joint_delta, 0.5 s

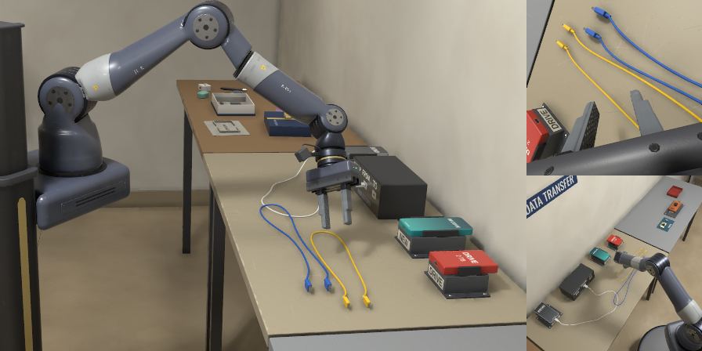R joints 65 66 56 -43 57 -37, 214 -619 85, -45 -38 -81, -4 91 -40, 41. Torso joints 535. Base. Camera -1223 -1277 696, 82 48 -31, 52 -85 5

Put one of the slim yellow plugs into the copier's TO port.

R537566498182505258504 B500500500
